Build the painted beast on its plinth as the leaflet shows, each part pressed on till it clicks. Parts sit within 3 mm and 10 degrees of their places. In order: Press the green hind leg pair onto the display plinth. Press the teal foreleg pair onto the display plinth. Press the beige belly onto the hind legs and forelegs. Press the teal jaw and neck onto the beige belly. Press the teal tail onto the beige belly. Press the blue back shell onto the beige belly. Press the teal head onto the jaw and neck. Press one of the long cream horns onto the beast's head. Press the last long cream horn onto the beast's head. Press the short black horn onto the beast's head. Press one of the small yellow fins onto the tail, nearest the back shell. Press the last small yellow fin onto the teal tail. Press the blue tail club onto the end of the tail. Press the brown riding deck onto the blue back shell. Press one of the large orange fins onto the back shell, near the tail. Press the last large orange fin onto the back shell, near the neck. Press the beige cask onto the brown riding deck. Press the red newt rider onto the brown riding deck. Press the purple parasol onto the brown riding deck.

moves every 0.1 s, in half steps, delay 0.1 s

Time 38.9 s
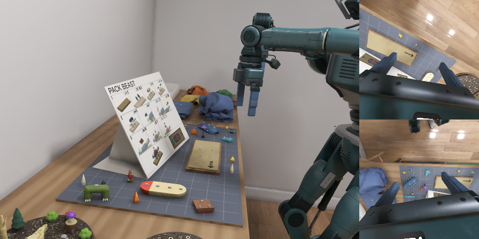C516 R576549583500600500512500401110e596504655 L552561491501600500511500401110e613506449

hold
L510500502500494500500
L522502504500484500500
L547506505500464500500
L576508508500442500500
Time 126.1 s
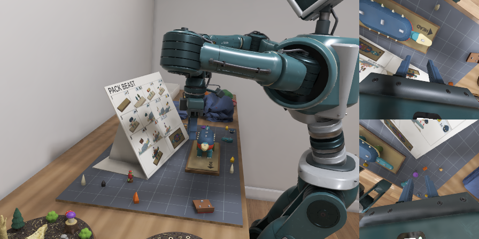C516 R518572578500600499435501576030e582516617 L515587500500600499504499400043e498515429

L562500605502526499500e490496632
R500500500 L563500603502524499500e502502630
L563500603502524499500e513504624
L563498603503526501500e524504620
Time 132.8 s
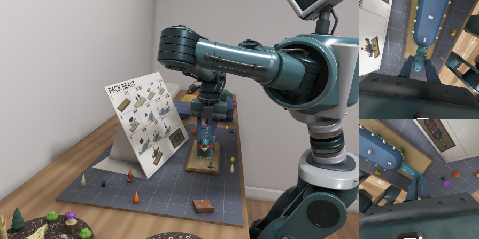C516 R531593551499600500436500577004e573524612 L525591498500600501599500487033e497514431

hold
L501502502
L500504504
L499506503
L500508500
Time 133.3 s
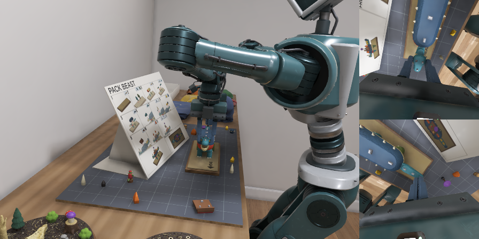C516 R531593551499600500436500577001e573524612 L525591499500600501599500487033e497515432

L500510500
L500508500
L500506500
L500506500
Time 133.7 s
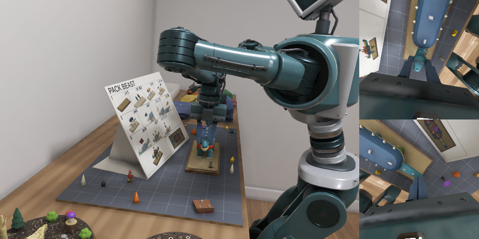C516 R531593551499600500436500577001e573524612 L525593499500600500599500487033e497516432

L500504500
hold
hold
R500512500 L500510500
R500522500 L500518500
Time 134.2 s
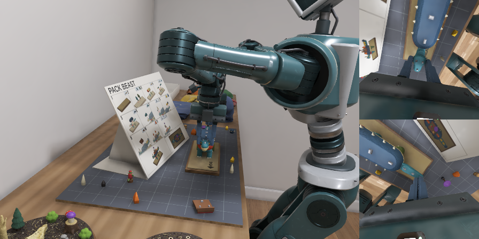C516 R531593551499600500436500577001e573524612 L525593499500600501599500487033e497516432

R500516500 L500524500
L500530500
L500530500
L500526500
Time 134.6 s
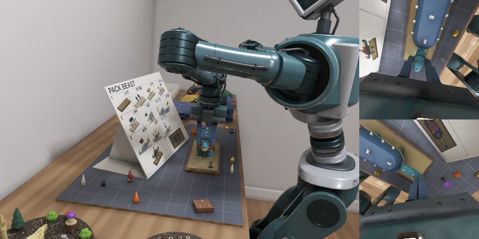C516 R531594551498600500436499577001e573525612 L525594499499600501599501487033e497516432

R500510500 L500514500
R500504500 L500502500
R500498500 L500496500
R500492500 L500492500
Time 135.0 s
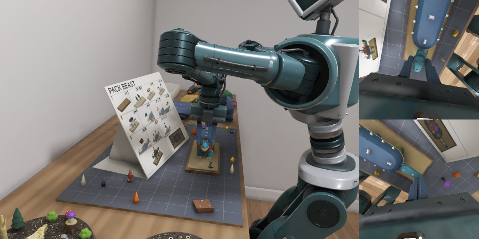C516 R531594551499600500436499577001e573525612 L525594499500600501599500487033e497516432

hold
L501494502
hold
hold
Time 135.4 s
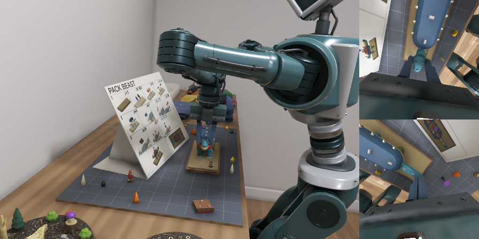C516 R531593551499600500436500577001e573525612 L525593499500600500599500487033e497516432

hold
L500502500
L500504500500500500510
L500504500500500500506
L500500500
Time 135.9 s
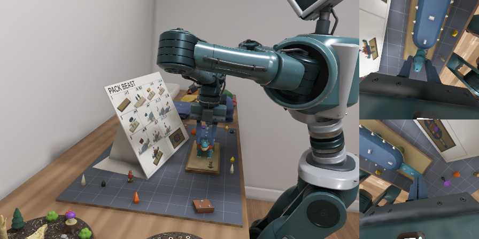C516 R531593551499600500436500577001e573524612 L525593499500600500599500487039e497516432

L502488499
L500472500e503480494
L499452498e508468489
L495438496500500500484
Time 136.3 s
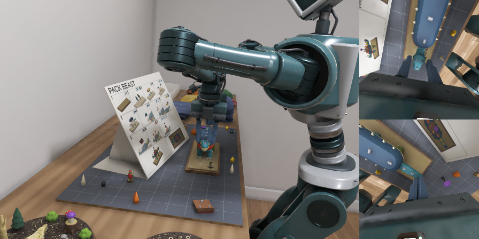C516 R531593551499600500436500577001e573525612 L525591499500600501599500487039e497514432

L480446483
L460466471
L438488454
L419504441
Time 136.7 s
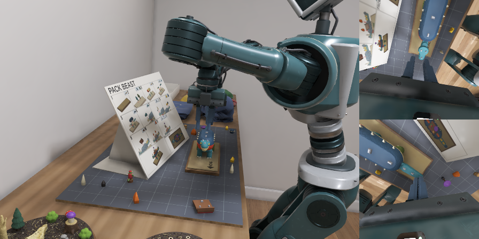C516 R531593551499600500436500577001e573525612 L520580495500600501599500487023e501510424

L411510433
L408510431
L408510431e535518446
L408510431e531510457
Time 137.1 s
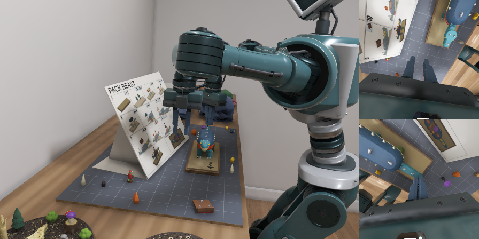C516 R531593551499600500436500577001e573525612 L502581481500600501599500487023e509516407

Re500492500 L408508431
L409508433
L408510431
L409510433
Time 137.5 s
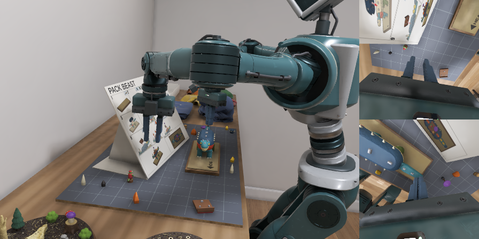C516 R531593551499600500436500577001e573524612 L481583466500600501599500487023e515519399

L408508431
L409508434498500501500
L413508446498498501500
L417508466498494501500
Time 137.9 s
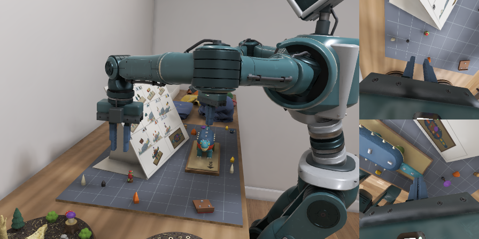C516 R531593551499600500436500577001e573524612 L461585451501600501599499487023e515520399

L425508503499486503500e460488553
L431506536499476503500
L442506553501474502500
L455512557500476500500
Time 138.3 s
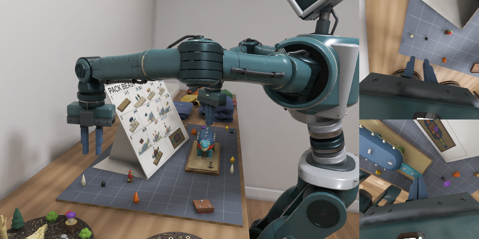C516 R531593551499600500436500577001e573523612 L445586450501600500600499498023e506519409

L473528539498484501500
L486544521499492503500
L495556507
L499560503
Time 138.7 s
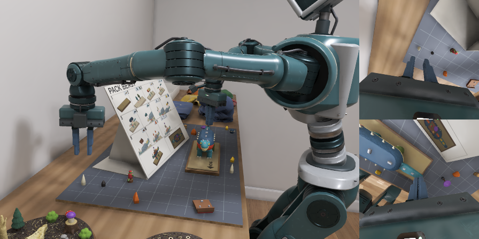C516 R531593551499600500436500577001e573523612 L438593458501600500599499511023e500521420

L500550500
L500534500
L500518500
hold
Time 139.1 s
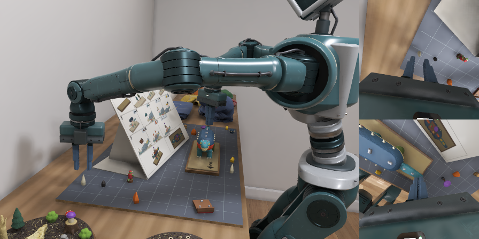C516 R531593551499600500436500577001e573523612 L438603458500600500599500511023e499526422

hold
L500500500
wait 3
L499508503502500499500
L498520505
L500532504502500499500
